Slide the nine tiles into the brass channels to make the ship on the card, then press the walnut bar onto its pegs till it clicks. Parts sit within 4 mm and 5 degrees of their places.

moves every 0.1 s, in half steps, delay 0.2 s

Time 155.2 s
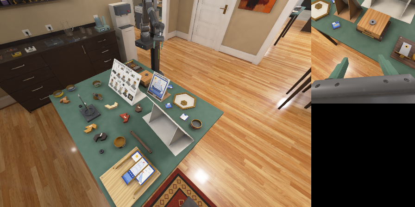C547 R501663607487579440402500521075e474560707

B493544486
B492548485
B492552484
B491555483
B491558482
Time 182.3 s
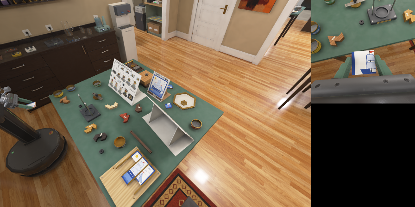C547 R269677405549580535559500419057e187553395

B555506506
B558506506
B561507507
B564507508
B567507508
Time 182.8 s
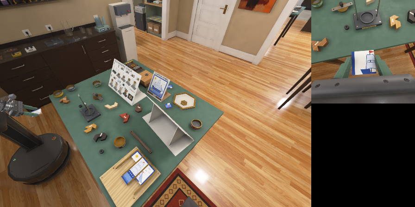C547 R291677388548580536560500420057e209553376

B569507507
B570508507
B572508508
B573508509
B574508509
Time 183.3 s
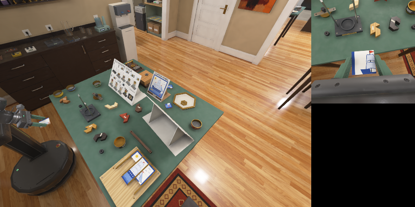C547 R320677367547580538563500422057e238553353

B575508508
B575508508
B574508508
B573508508
B572508508
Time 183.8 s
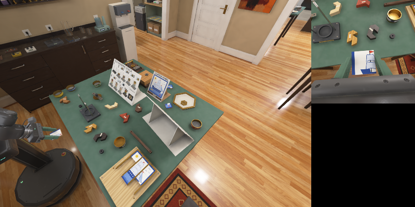C547 R351677345546580539565500424057e270553328

B571508508
B570508508
B567507508
B565507507
B562507507
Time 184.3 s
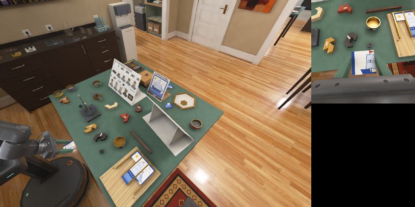C547 R381677326545580541568500426057e300553306

B559506507
B556506506
B552506506
B548505506
B544504505
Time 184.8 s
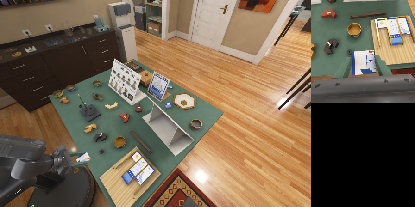C547 R407677310544580542569500428057e326553289

B540504504
B536504504
B531503504
B526503503
B521502502
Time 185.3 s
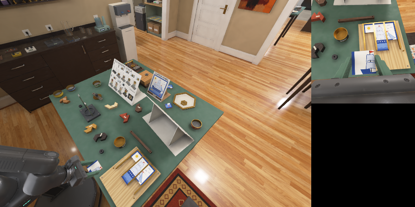C547 R424677300543580543571500429057e344553278

B516502502
B511501501
B506501500
hold
hold
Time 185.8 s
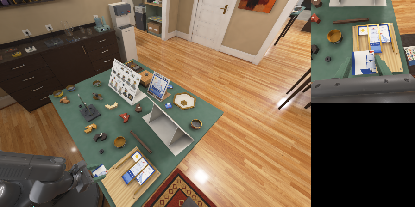C547 R430677297543580543571500429057e350553274

hold
hold
hold
R495532497
R493566494
R493590492500502500500
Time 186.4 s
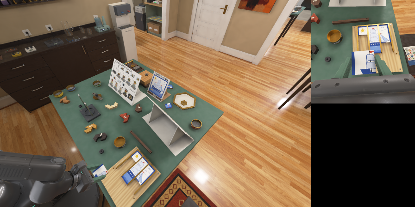C547 R430678297543580543571500429057e352554274

R492596492
R489582493
R491558494500502500500
R495530497
R496508499
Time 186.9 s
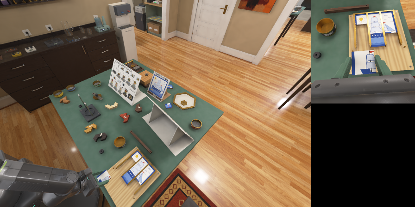C547 R428701295543580542570500429057e372565272

hold
hold
R513528513
R526556528
R528564531
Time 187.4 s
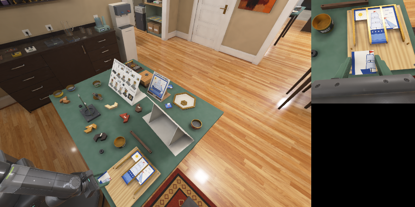C547 R428703295543580542570500428057e375568272

R520554523
R510544512
R505534505502498500510
R502518500502498500509
hold
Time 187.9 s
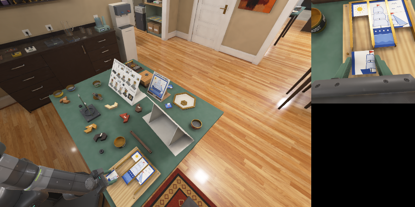C547 R434719302543580542570500428057e389580275

hold
R496496499
R488488491
R478480481
R466478468
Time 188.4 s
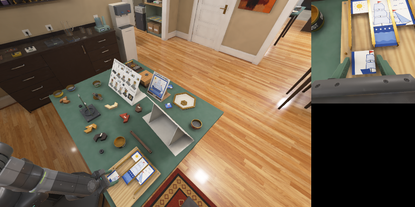C547 R434720301543580543570501429066e388580274

R461486463500500500460
R473504474500500500460
R490520490500500500471
R498518500
hold
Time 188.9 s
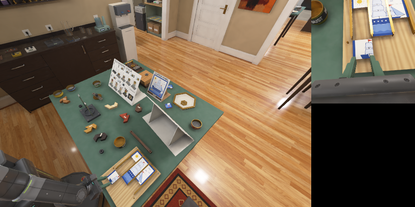C547 R427718294543580543570501429026e387579268

hold
hold
hold
hold
R508498510
R518498520
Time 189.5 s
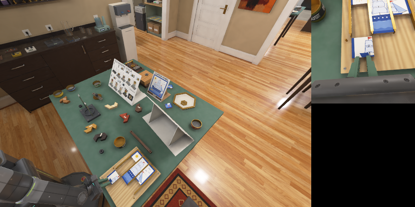C547 R427720294543580543570501429016e388579268

R523498528
R525498528
R528498531498500498500
R531498534
R533498534
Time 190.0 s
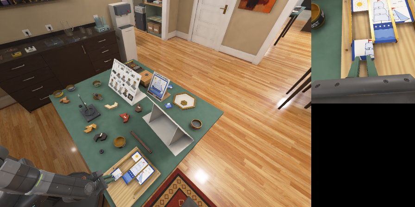C547 R434720301543580542570500429016e388580274

R535498534
R533498536
R533498536
R533498534
R531498534
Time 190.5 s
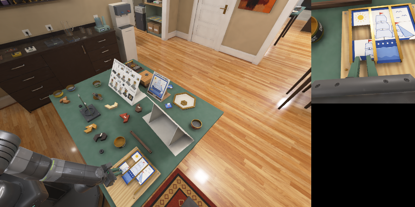C547 R444720311543580542570500429016e389583283

R525498528
R518498518
R508498508
R502498502
hold
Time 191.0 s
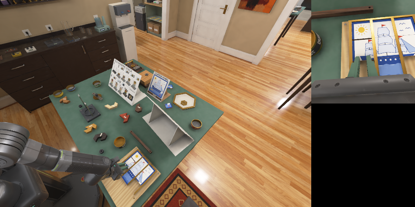C547 R450720317543580542570500429016e390585288

hold
R490474492
R480448481502502500500
R471426465500504500500
R468420452500506502540
R461430428500514502540
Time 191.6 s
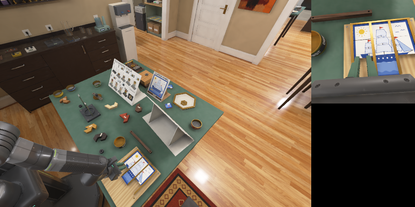C547 R447710313544580542569500428016e383577285

R454448402498522502540
R452456391498524502540
R454460395497524503533
R462468414497520503500
R471476438498514502500
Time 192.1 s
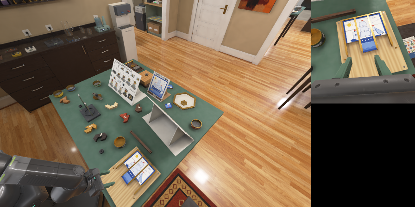C547 R435695289549581532555500417064e367562273

R483488467
R494496489500502500500
hold
hold
hold
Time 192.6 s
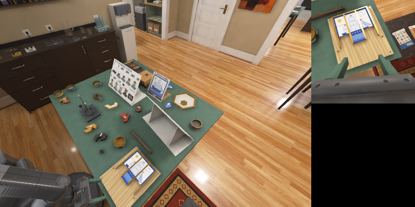C547 R432692281550582529550500413075e362559270

hold
B499500500
B496499499
B491498498
B486498497
B482497496
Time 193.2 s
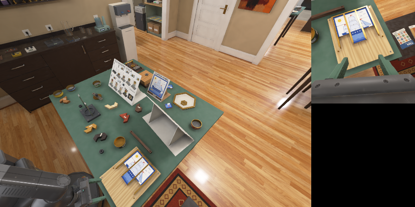C547 R430692281550582529549500413075e360559270

B477496495
B472496494
B468495493
B464494493
B460494492
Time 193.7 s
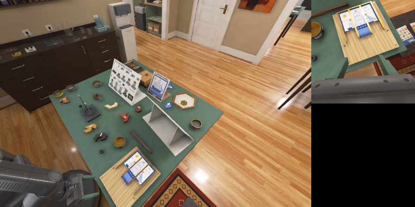C547 R419692285551582528548500412075e349559276

B456493490
B453493489
R496498499 B449492489
B445491489
B442491488
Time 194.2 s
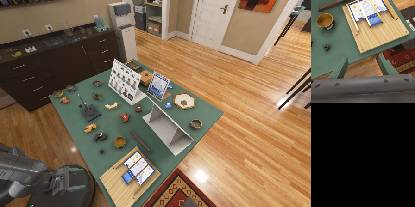C547 R398692294552582526544500410075e328559287

B439491487
B437490486
B435490486
B432490486
B430490485
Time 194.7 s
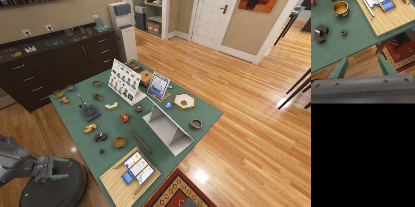C547 R370692307553582523540500408075e299559304

B429489484
B428489484
B426489485
B426489484
B426488484
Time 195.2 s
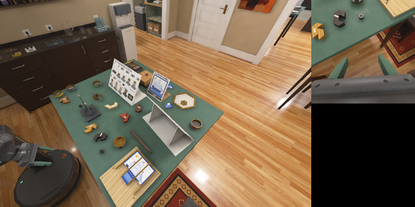C547 R338692323554582520534500406075e267559324

B425488484
B425489484
B426489484
B427489484
B428489485
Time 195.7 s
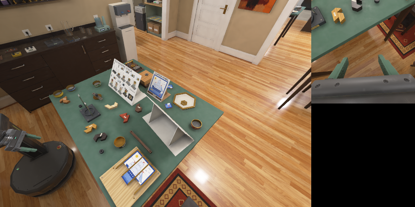C547 R303692345556582516528500404075e236559348

B430489485
B432490485
B433490486
B435490486
B438490487
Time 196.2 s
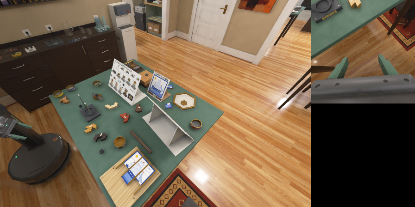C547 R277692362556582513523500403075e207559372

B441491487
B444491488
B447492489
B450492489
B454493490
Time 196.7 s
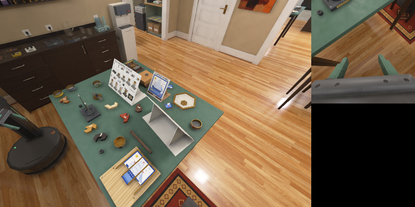C547 R254692380557582511519500402075e185559393

B458494491
B462494492
B466494493
B471495494
B475496494
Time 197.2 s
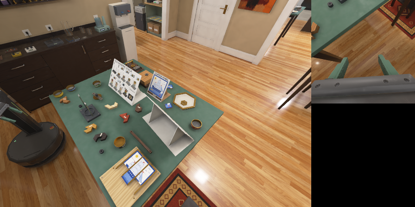C547 R238692394557582509515500401075e169559408

B479497495
B484497497
B489498498
B494499498
B497500499
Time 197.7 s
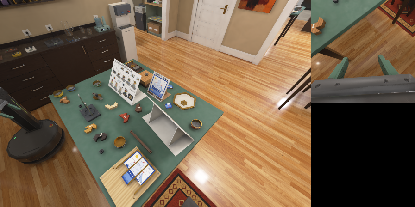C547 R231692400557581508514500401075e162559416

B497502498
B493505496
B488507493
B484510491
B480513488
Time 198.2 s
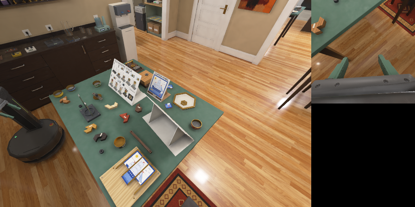C547 R230692402557582507512500401075e162559419

B475516485
B471518483
B467521481
B464523478
B460526476
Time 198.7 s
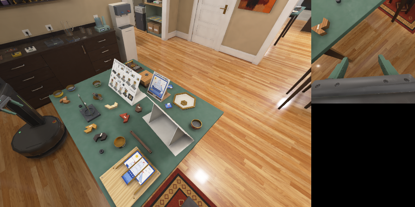C547 R229692411558582504507500400075e162559432

B457528474
B454530472
B451532470
B448534469
B446536467
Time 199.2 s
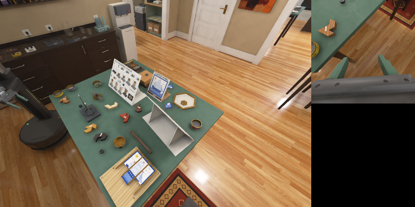C547 R228692427558582498497500400075e163559455

B444537466
B442538465
B440539464
B439540463
B439541463
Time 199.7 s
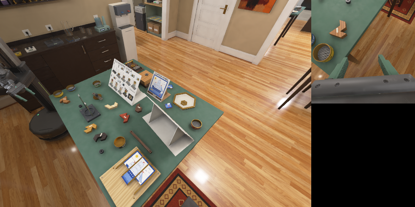C547 R229692448557582491484500401075e168559484

B438541462
B438541462
B438541462
B438541463
B439541463
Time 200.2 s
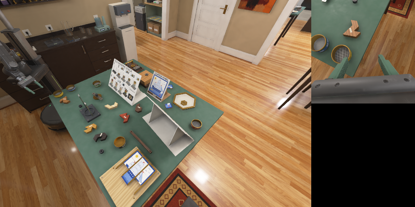C547 R233692470555582482470500405075e178559514

B440540464
B441539464
B442538465
B444537466
B447535468
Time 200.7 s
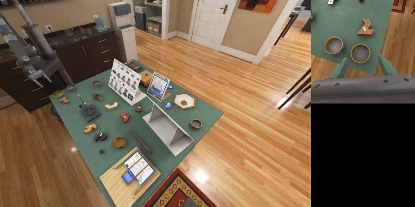C547 R240692491552582475457500410075e191559542

B449533469
B452531471
B455530473
B458528475
B461525476
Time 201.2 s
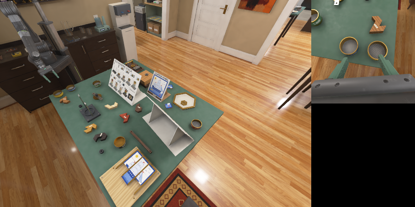C547 R248692508549582469447500415075e206559564

B465522478
B469520481
B472518484
B476515486
B481512489
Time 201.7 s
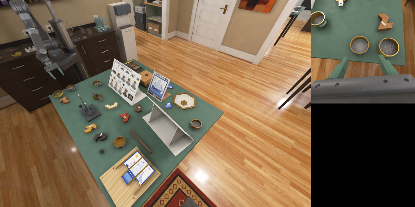C547 R255692518547582466440500420075e217559578

B485509491
B490506494
B494504496
hold
B497502499
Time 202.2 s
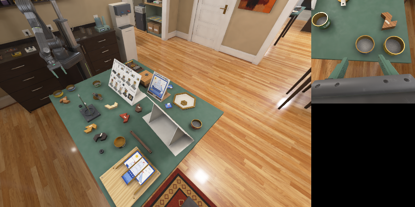C547 R257692522545582464438500422075e221559583

B493503499
B487505497
B482507496
B478510495
B474512494
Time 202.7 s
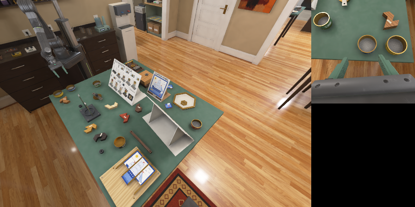C547 R260692526545582464437500422075e224559587

B470514492
B466515491
B462517491
B458519490
B455521489
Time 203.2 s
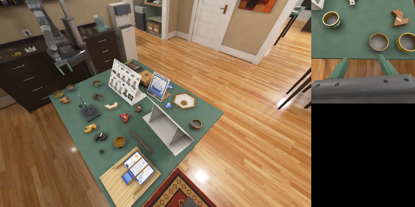C547 R269692538544582463435500424075e235559600

B452522488
B448524487
B445525486
B443526486
B441527485
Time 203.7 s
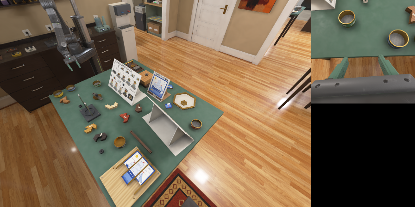C547 R284692557542582461432500427075e253559620

B438529484
B436530484
B435530484
B434530484
B433531484
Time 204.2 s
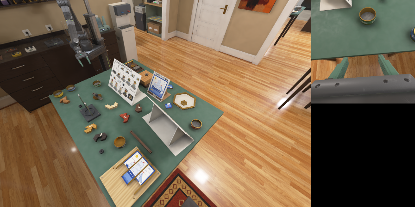C547 R305692579540582458427500431075e277559644

B432531483
B432531483
B432532483
B432532483
B433531483
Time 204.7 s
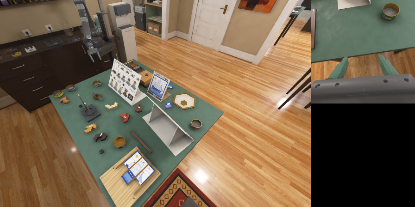C547 R328692602537582456423500436075e305559669

B434530484
B435530484
B436529484
B438528485
B440528485
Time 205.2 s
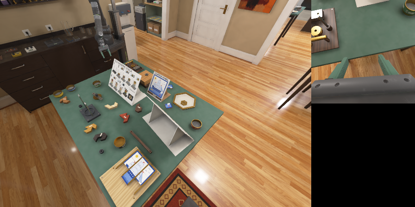C547 R352692623534582453419500441075e334559691

B443527486
B446525486
B448523487
B451522488
B455521489
